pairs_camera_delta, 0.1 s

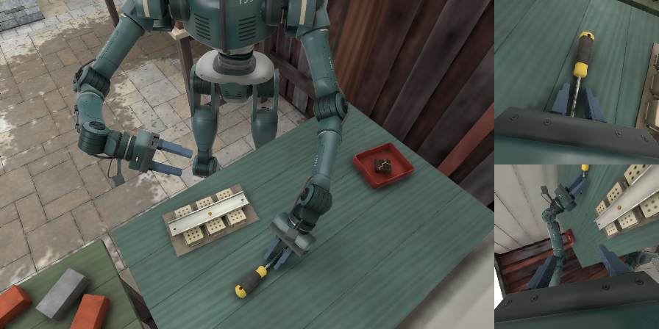R -165 -4 784, 90 27 35, -44 51 74, 80. L 71 255 830, -47 81 35, -69 -59 43, 27. Base. Camera 837, 0 -59 -81

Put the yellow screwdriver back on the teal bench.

R: position x=+0 y=+0 z=+0 rotation rx=+0.0 ry=+0.0 rz=-0.2 | L: position x=+0 y=+0 z=+0 rotation rx=-0.1 ry=+0.0 rz=+0.1 grip=+1
